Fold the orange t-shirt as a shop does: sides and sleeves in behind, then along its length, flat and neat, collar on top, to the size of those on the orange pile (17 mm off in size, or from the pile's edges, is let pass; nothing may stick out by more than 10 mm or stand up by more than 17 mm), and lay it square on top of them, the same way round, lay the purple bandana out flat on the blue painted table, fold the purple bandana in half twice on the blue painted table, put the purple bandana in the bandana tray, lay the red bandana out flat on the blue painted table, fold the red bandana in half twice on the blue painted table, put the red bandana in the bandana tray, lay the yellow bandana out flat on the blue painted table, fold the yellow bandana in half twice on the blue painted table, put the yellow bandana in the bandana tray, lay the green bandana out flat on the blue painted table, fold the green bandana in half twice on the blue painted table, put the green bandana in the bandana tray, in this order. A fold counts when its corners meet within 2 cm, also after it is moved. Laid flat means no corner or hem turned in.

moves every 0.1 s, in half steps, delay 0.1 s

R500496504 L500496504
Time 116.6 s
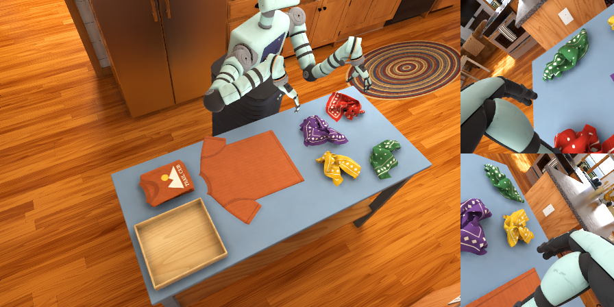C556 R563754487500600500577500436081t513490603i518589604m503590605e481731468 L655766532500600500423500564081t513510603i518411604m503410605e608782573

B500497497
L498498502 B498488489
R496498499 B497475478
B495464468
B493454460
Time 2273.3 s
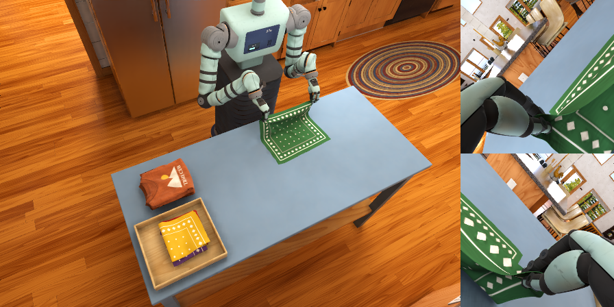C556 R541787492512598481549478415000t513534605i520541605m505540606e467795531 L604786524509597479462523590000t513465605i516456606m503461606e589804603

R515486476515508508500 L513488476515492508500e504480439
R513488476515506508500 L513490476517492506500e505478443
R511490476513506508500 L513490476515492506500e505476447
R511492476513508508500e540482479 L511490476515494508500e506476453
R511494476513508506500e529478472 L511492476515494506500e504476455
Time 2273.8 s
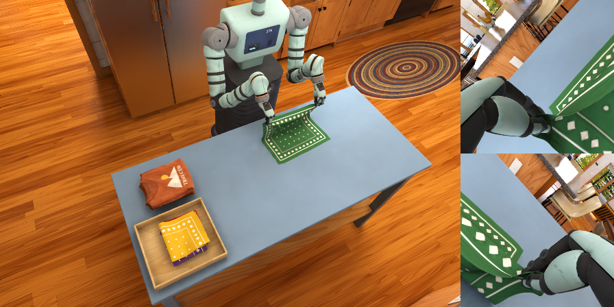C556 R545784485502600497543497410000t513534605i520541605m505540606e484794527 L608784516501600496454504589000t513464605i516456606m503461606e590798586

R511494476513506506500e525476471 L511494476513494506500e503478461
R513496478513506506500e516476470 L511498478511494507500e510480469
R513500478511506505500e502472466 L513500478509494505500e521482475
R511506476508506503500e498476470 L513506478509494505500e532484482
R511512476508504503500e503482479 L511512476509496505500e541486487
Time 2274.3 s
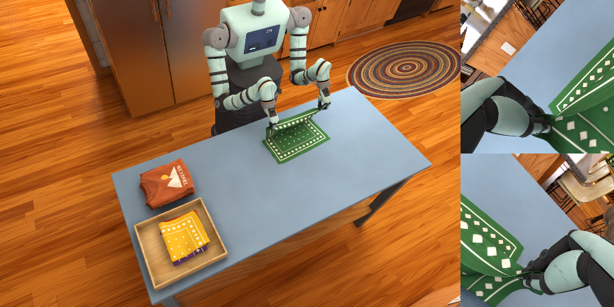C556 R548785478496599510538510408000t513534605i520541605m505540606e490787519 L611784509495600508449490586000t513464605i516455606m503461606e592792576

R511516478508504503500e506486485 L513516476509496505500e537488489
R511518478508504503500 L513520478507496505500e537486491
R511520476508504503500 L511520478507496505500e544486497
R511518478508504503500 L511518478507496505500e548482496
R510518481506504503500 L512518480506496503500e548482496
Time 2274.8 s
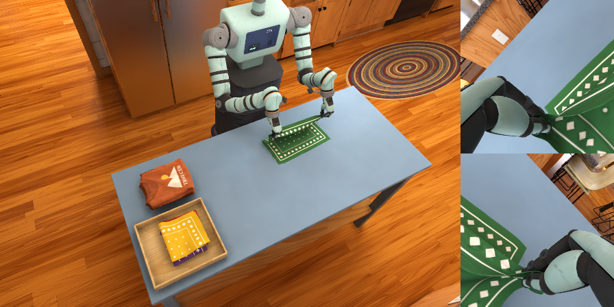C556 R551790471493598519533520408000t513534605i520541605m505540606e491783515 L614790502490598516447481582000t513464605i516455606m503461606e602788573

R509518479506504501500 L512518480504496503500e546480496
R509518479506504501500 L512518480505496505500e544478495
R510520481506504501500 L510518481505496505500e539476493
R510520481506504501500 L510520481505496505500e529478492
R508520481504504501500 L510520481504496503500
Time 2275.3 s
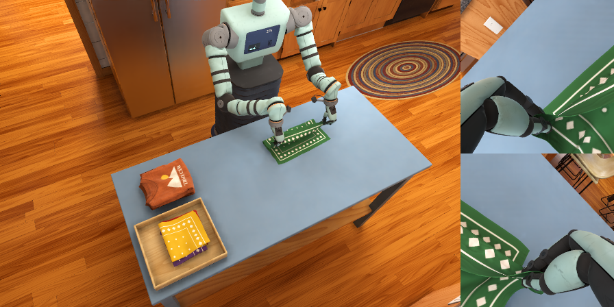C556 R554797465492596526529527408000t513534605i520541605m505540606e494779512 L618796496485596522445473579000t513464605i516455606m503461606e614782571

R508518483504502501500 L510520483504498503500
R508518483504502501500 L508518483502498504500
R508520483504502501500 L508518483502496504500
R508520483504504501500 L508518483
R508520483504504500500 L510520483502498502500
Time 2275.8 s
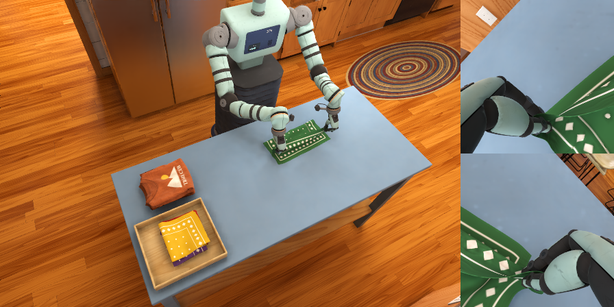C556 R557803459491595531526533409000t513534605i520541605m505540606e497776510 L620803491481595526443468576000t513464605i516455606m503461606e616778568

R510520483502502500500 L510522483502496502500
R508520485502502502500 L508520485502498502500
R508516485502502502500 L508516487502498502500
R505512489502502500500 L507510489
R503508494 L503508494500498502500
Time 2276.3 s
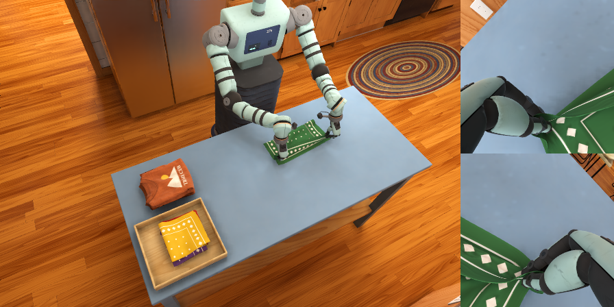C556 R560809454491593535524536410000t513534605i520541605m505540606e501771508 L623809486478594528442465574000t513464605i516455606m503461606e617774565

L500502498
hold
hold
hold
L500498502
hold
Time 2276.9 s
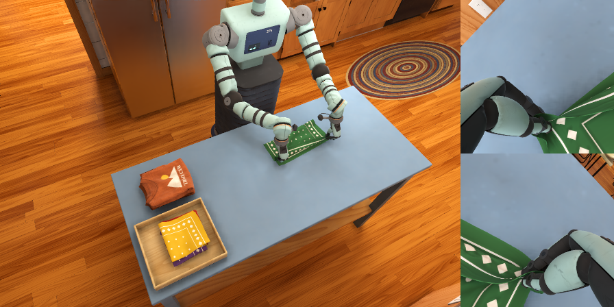C556 R560810454491593535524536410000t513534605i520541605m505540606e501770507 L623810485478593528442464573000t513464605i516455606m503461606e617773564

R499496504
hold
R499496504
hold
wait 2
L498496502e516486498
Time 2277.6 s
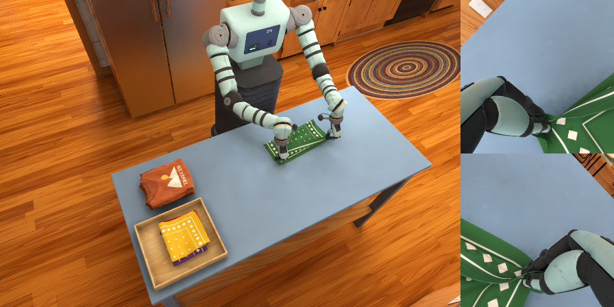C556 R560810454491593535524536410000t513534605i520541605m505540606e501771507 L623810485478593528442464573000t513464605i516455606m503461606e617773564

Le536474502
Le544466501
Le544460499
Le540454497
Le536452496
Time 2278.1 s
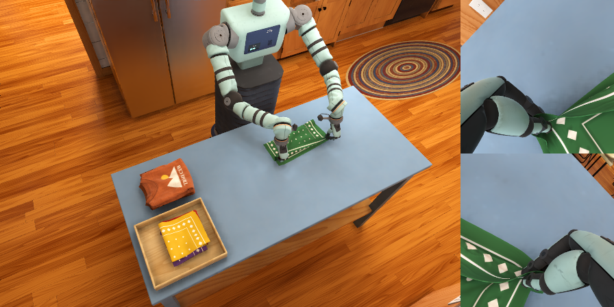C556 R560810454491593535524536410000t513534605i520541605m505540606e501771507 L623810485478593528442464573000t513464605i516455606m503461606e626767564

Le531450492
hold
Le503484496
hold
hold
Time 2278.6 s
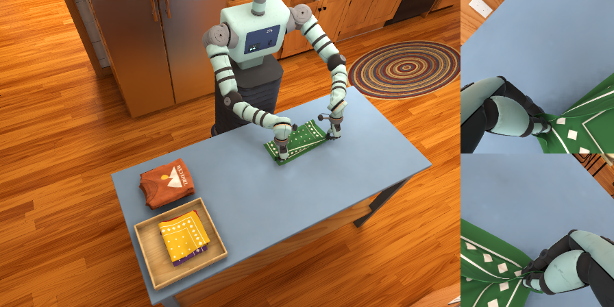C556 R560810454491593535524536410000t513534605i520541605m505540606e501771507 L623810485478593528442464573000t513464605i516455606m503461606e633757564

hold
hold
Re497490490
Re485478478
Re478466468
Re478460468
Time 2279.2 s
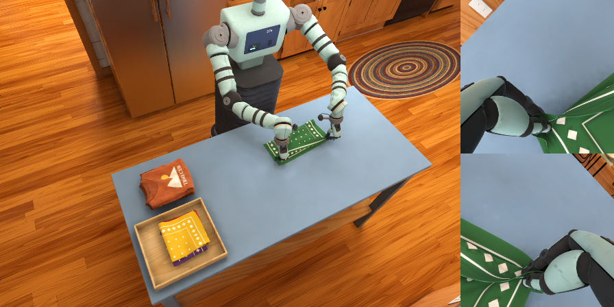C556 R560810454491593535524536410000t513534605i520541605m505540606e499769505 L623810485477593528442464573000t513464605i516455606m503461606e633757564

Re482458470
Re486454471
R498496502502500500500e491456475
Re498472486
hold
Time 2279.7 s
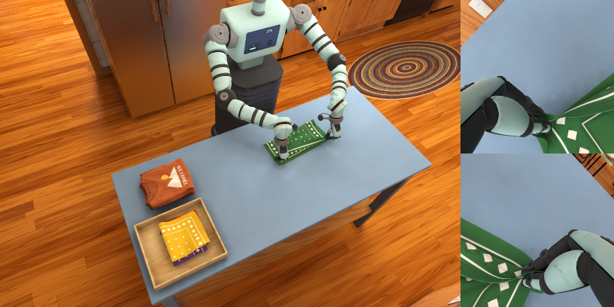C556 R560811454491593535523536410000t513534605i520541605m505540606e493758498 L623810485478593528442464573000t513464605i516455606m503461606e633757564

hold
hold
hold
L499496504
R499492504t501518492i496489495 L497494508t502481492
R497488506498498498500t501519492 L496490513t502480492
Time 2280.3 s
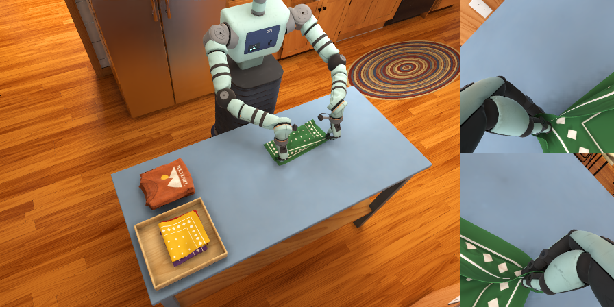C556 R560810454491593536524537410000t513534605i520541605m505540606e493756497 L623810485478593528442464573000t513464605i516455606m503461606e633757564

R495482511496496499500 L494484519498498498500
R494478515496494499500 L491478525498498496500
R492474517496492499500 L490474531498498496500
R490472519494490499500 L488472536496498497500
R490470519494490499500 L486472536496498497500
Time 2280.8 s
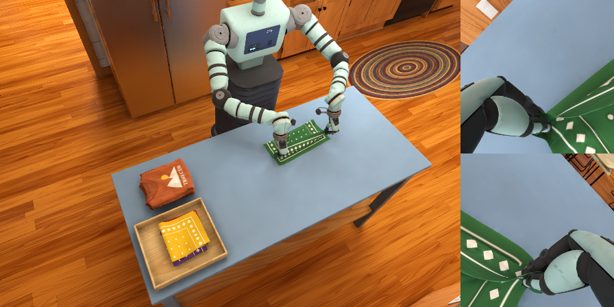C556 R559805457490595531529533410000t513534605i520541605m505540606e488756496 L621805491480595525440468573000t513464605i516455606m503461606e638757569

R490470519494492499500 L486472536498498496500
R490470519496492499500 L486472534498498496500
R490472519496492499500 L486472532498498498500
R490476519496494499500 L487474528498500498500
R488476520496496499500 L489476524498502496500
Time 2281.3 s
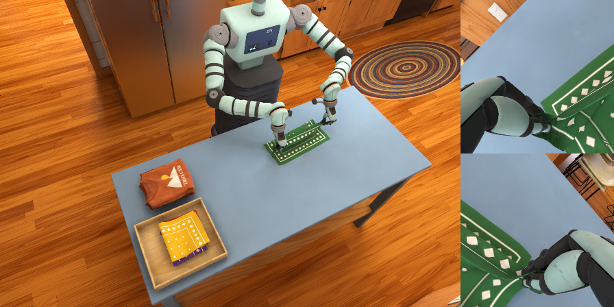C556 R557799461490596525536527411000t513534605i520541605m505540606e481755495 L618799499482596521438472573000t513464605i516455606m503461606e644755575

R489476522496498499500 L487476522498502496500
R487476522496498499500 L487476522498504498500
R487476522498496498500 L487476522498504498500
R485476522498496498500 L487478522496502497500
R485478522496498499500 L486478520496502497500
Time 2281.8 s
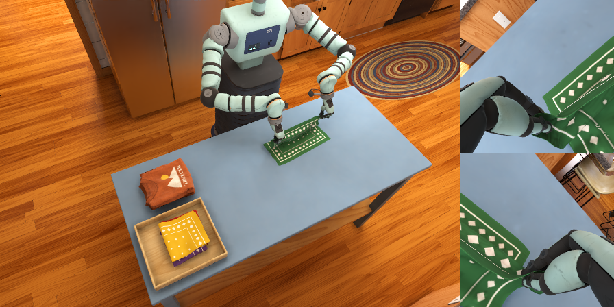C556 R553792467491597521540523411000t513534605i520541605m505540606e475753494 L614793505486597518439477576000t513464605i516455606m503461606e647752578

R487480522496498499500 L486478520498502498500
R487482522498498498500 L488480520498502498500
R487482522498498498500 L488482520498504498500
R486484520496498499500 L487484522498504498500
R488484520496498499500 L487484522498502496500
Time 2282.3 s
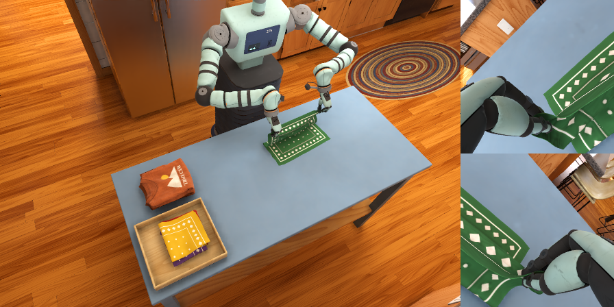C556 R550788473492598517542519411000t513534605i520541605m505540606e470751494 L611788510488598515441481578000t513464605i516455606m503461606e649749580

R488484520498496498500 L488484520498502496500
R486486520 L490486517498502498500
R488488520498498500500 L488488518498502498500
R488488518496498499500 L488488520498502498500
R490490517 L490490519498502498500
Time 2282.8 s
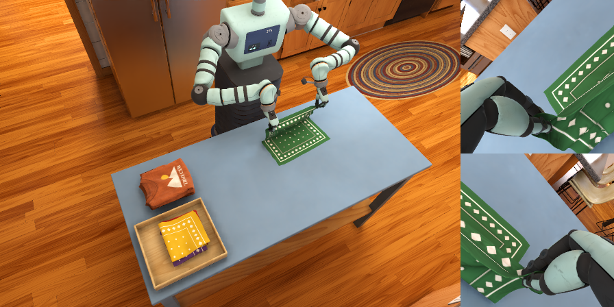C556 R547785477493599514545515412000t513534605i520541605m505540606e465750495 L608785515491599513442484580000t513464605i516455606m503461606e651747581

R490492517498498498500 L490492517498502498500
R490496517 L490496517498502498500
R490500517498498500500 L488500518498502498500
R490504517496498500500 L488504518
R488504518498498498500 L490504517498502498500
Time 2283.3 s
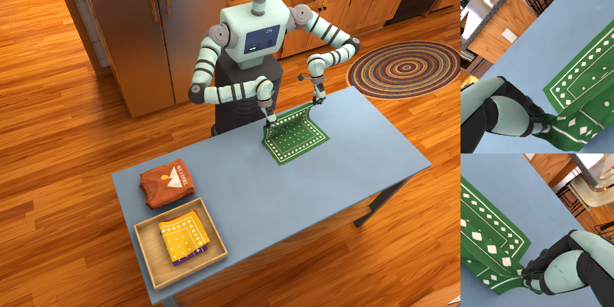C556 R544785482494599511546513412000t513534605i520541605m505540606e462749495 L605785520493599511443487581000t513464605i516456606m503461606e652746583

R490504515498498498500 L492504515
R492504513 L492504513
R493504511 L493504511
R495502509 L495502509498502498500
hold
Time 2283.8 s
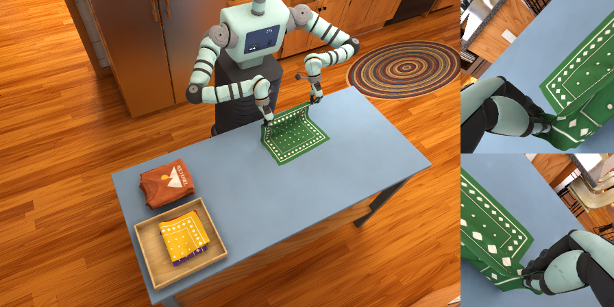C556 R542787485495599510547511412000t513534605i520541605m505540606e459751496 L603786523494599509444489582000t513464605i516456606m503461606e652747584

R500496502498500498500 L500498504500500500500
hold
R498498502500500500500
R498498502
hold
L498496502
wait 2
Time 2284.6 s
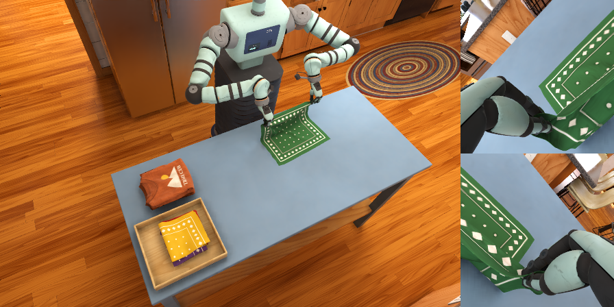C556 R542787485495599509547510412000t513534605i520541605m505540606e459751497 L603787523494599509444489582000t513464605i516456606m503461606e652747584

hold
R500498500 L500498502
R501500496502500502500 L504500498502498502500
R505504493504502503500 L507504493504498503500e496512500
R509506489504502503500 L507506489504498503500
R510508485506502503500 L508508487504496503500
R510510485508502503500 L510510485507496505500
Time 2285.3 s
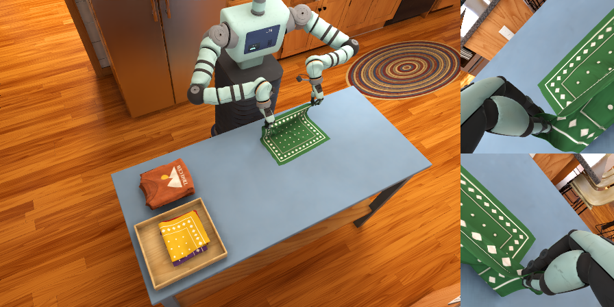C556 R544788483493599513546514412000t513534605i520541605m505540606e461751496 L605788521492599512443485581000t513464605i516456606m503461606e651749584

R510510483507502505500 L512510482507496505500
R510510481507504505500 L512510482507496505500
R512510482506504503500 L510512485505496505500
R510512485506502503500 L510512485505496505500
R508512487506502503500 L510510485504496503500
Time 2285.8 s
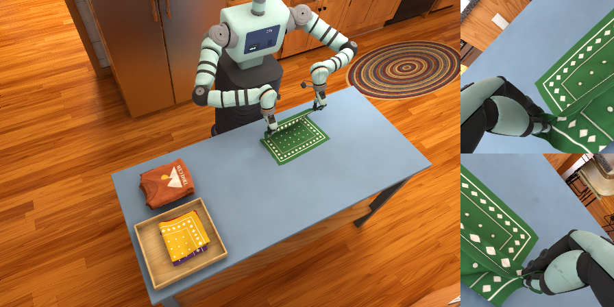C556 R547792478490597521543523413000t513535605i520541605m505540606e466752495 L608792516486597518441477577000t513464605i516455606m503461606e650751582

R508510487506502503500 L510510487504498503500
R508512487504502503500 L508512487504498503500
R508514487504504501500 L508514487504496503500
R508514485504504501500 L510514487504496503500
R508514485506502503500 L510514487504498503500
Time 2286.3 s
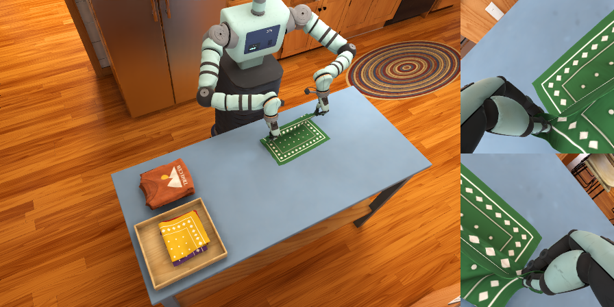C556 R549796474488596527540530413000t513535605i520541605m505540606e471753495 L611796512481596523439471574000t513464605i516455606m503461606e648753580

R508514485506502503500 L508514487505498505500
R508514487504502501500 L508514487504498503500
R508512487504504501500 L510514487502498504500
R508512487504504501500 L508512487502498504500
R508512487504502501500 L508512487504498503500i500516493
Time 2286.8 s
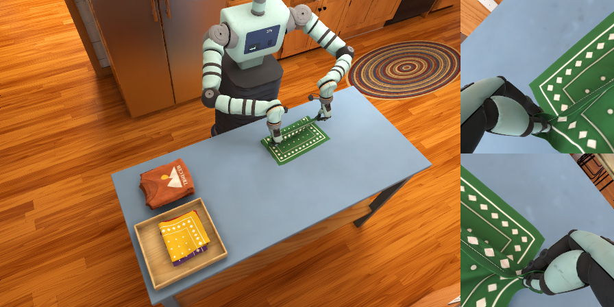C556 R552801469486593533537536414000t513535605i520541605m505541606e476754495 L613801507477594527439465571000t513464605i516455606m503461606e646755578

R508512485502502502500 L510512487504498501500
R510512485502502502500 L510512487502496502500
R508512487504502501500 L508512487502496504500i497515494
R508512487504502501500 L508512487502498504500
R508510487504502501500 L508512487502498504500
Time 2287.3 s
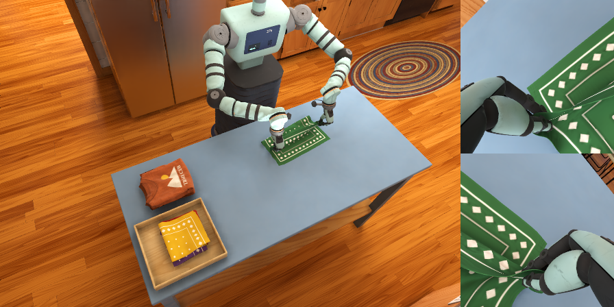C556 R555805465485592537534540415000t513535605i520541605m505541606e482756495 L616805503473592530439460568000t514463605i517456606m504463605e644756576

R508510487504502501500 L508510487502498502500
R508510487502502502500 L508510487502498502500
R508508487502502502500 L508510487502500502500
R507508489 L508508487502500502500
R507508489 L508506487
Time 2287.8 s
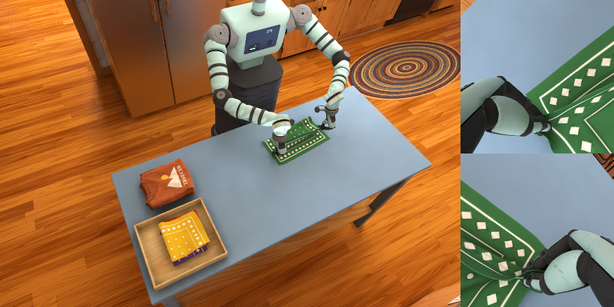C556 R557809461484590541532544416000t513535605i520541605m505541606e489756496 L619809499471590532439456566000t513463605i514455606m504463605e641758573

R506508487500502500500 L508506487500498500500
R508506487 L508506487
R508506487 L506506487498498500500
R507504491498502500500 L505504491
R503502494 L505502495
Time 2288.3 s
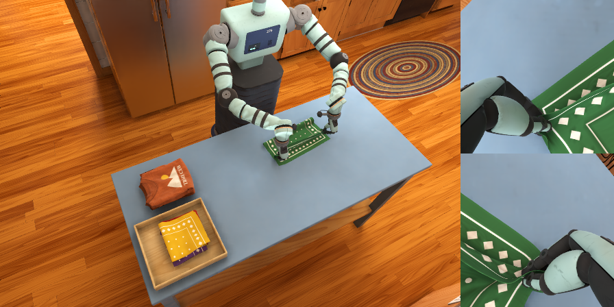C556 R560812457484590542531544416000t513535605i520541605m505541606e495756497 L621812495469590532438456565000t513463605i514455606m504463605e638758570

hold
hold
hold
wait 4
R500496500 L500498500
R500498498500500498500 L502498498
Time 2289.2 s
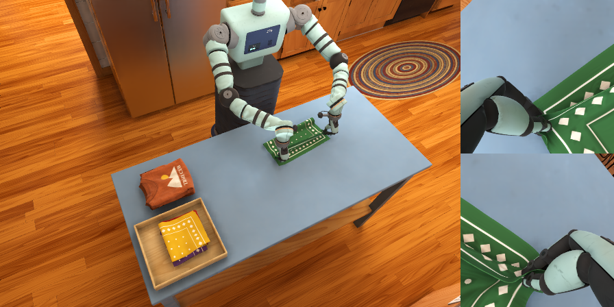C556 R560812456484590541530544415000t513535605i520541605m505541606e497755497 L622812494469590532438456565000t513463605i514455606m504463605e637758569

R500498498 L502498498
R502498498 L504500498500498498500
R504500498 L504500498
R501500496 L503500496
R501500496 L503500496
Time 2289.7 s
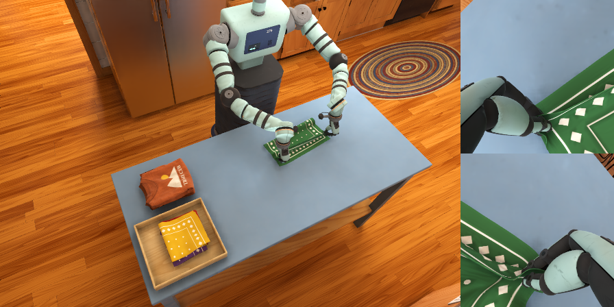C556 R561813455485590541531544415000t513535605i520541605m505541606e498755498 L623813493470590531437457565000t513463605i514455606m504463605e636758568

R501500496 L504500498
R501500496 L506498497
R502498498 L506498497
R502498498 L504498498
L502498498
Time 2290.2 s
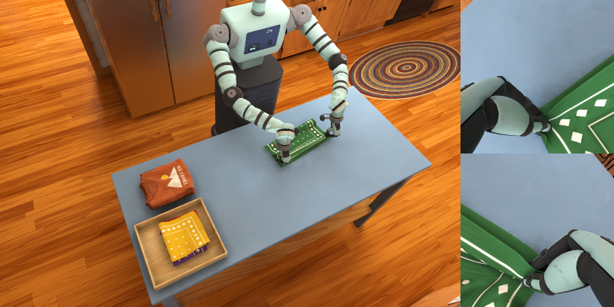C556 R562814453485590541531544416000t513535605i520541605m505541606e501754498 L624814491470590531437456565000t513463605i514455606m504463605e635758567

R498498500 L500498500
hold
R498496502
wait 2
R498496502
R498496500
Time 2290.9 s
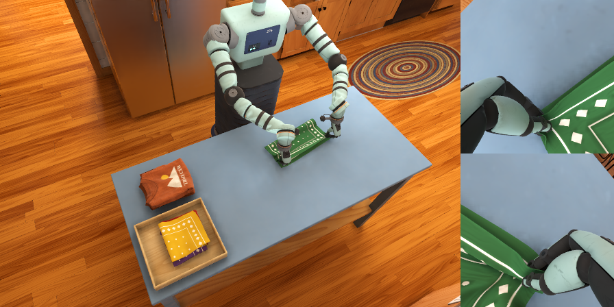C556 R563814452485590541531544415000t513535605i520541605m505541606e502754499 L625814491470590531437457565000t513463605i514455606m504463605e635758567

R500496500 L499496504
R502496498 L497496506
R502496498 L497498506
R502496498 L499498506
R502496498 L497496506
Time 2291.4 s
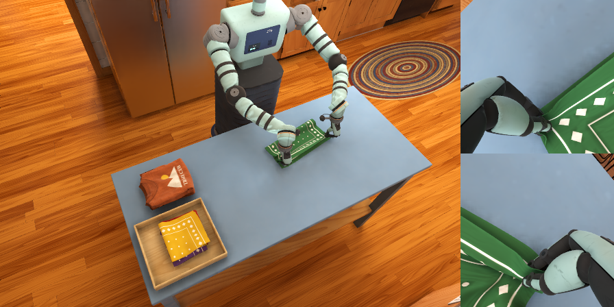C556 R563814451485590541531544415000t513535605i520541605m505541606e505753499 L624814491470590531437457565000t513463605i514455606m504463605e635758567

R500494498
R500494498 L499496504
hold
hold
hold
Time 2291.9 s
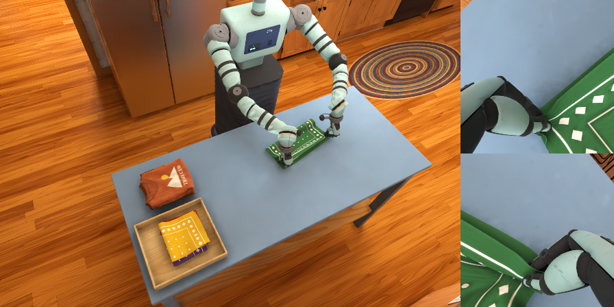C556 R564814450485590541531544415000t513535605i520541605m505541606e507752500 L624814492470590531437457565000t514463605i514455606m504463605e636759568

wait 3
R497496504
hold
hold
R496494502
R496490502
R496486502
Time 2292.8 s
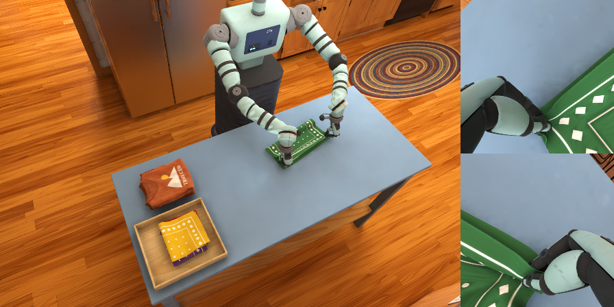C556 R564814450485590541531544415000t513535605i520541605m505541606e507752499 L624814492470590531437457565000t514463605i514455606m504463605e636759568

R496484502
R498486502
R498488502
R498492500
R500494500
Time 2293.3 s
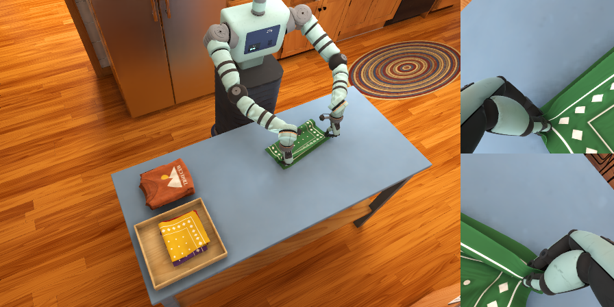C556 R564811450485590541531544415000t513535605i520541605m505541606e506751499 L624814492470590531437457565000t514463605i514455606m504463605e636759568

R502496498
R501496496
R501496496
R500496498
R500496500
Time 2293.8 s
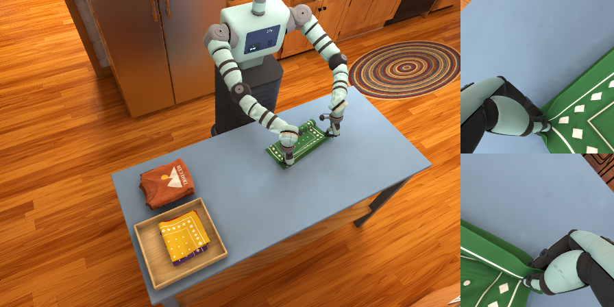C556 R565811448485590541531544415000t513535605i520541605m505541606e510750500 L624814492470590531437457565000t514463605i514455606m504463605e636759568

R500496500
hold
hold
hold
hold
R495494505 L497494504
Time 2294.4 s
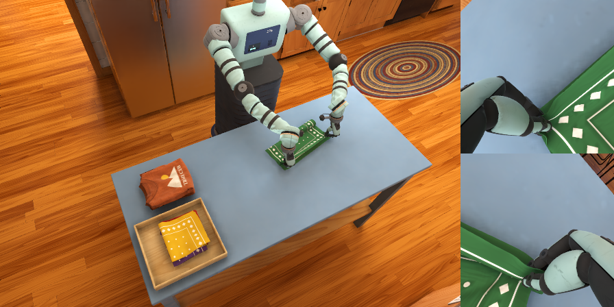C556 R566811447485590541531544415000t513535605i520541605m505541606e513748501 L624814492470590531437457565000t514463605i514455606m504463605e636759568

R493490507498498498500 L495490509
R491486511498494498500 L491484511500498498500
R488482514498492498500 L488478514498496496500
R486480514496490499500 L486474516
R486478516496488499500 L486470516498496498500
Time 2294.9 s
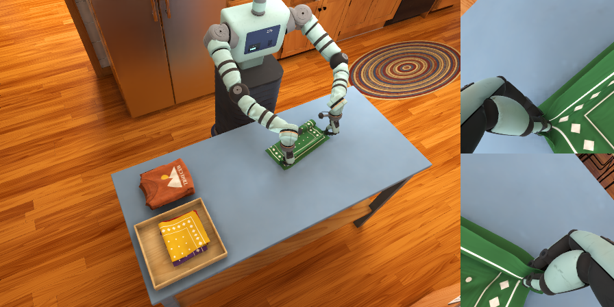C556 R565809448485591539534542416000t513535605i520541605m505541606e506750499 L623811494471591530436458564000t514463605i514455606m504463605e638758569

R484476518496488499500 L484468518498496496500
R484476518496488499500 L484470520498496496500
R486476518498490498500 L484470518498496498500
R486476518498490498500 L484472518498498498500
R486476516496492497500 L486474518498500496500
